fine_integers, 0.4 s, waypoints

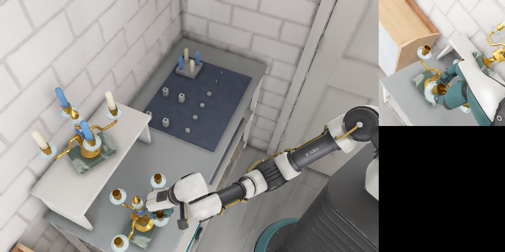R 577 -436 213, 3 0 -100, 73 -69 2, 21, tips 14 27 125, 23 62 126, 6 63 125, -10 43 56, -22 42 51. Base. Camera 736 -66 1272, -35 -45 -82, -78 63 -1
57709,-43611,21289,28772,12406,430,2115,1430,2652,12452,2348,6192,12579,592,6341,12537,-1003,4291,5604,-2185,4177,5132,0,0,0

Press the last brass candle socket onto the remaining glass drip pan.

57709,-43611,20689,28772,12403,430,713,1601,4143,12077,2209,5277,12284,665,5757,12330,-1014,4318,5583,-2124,4086,5186,36,6,-1
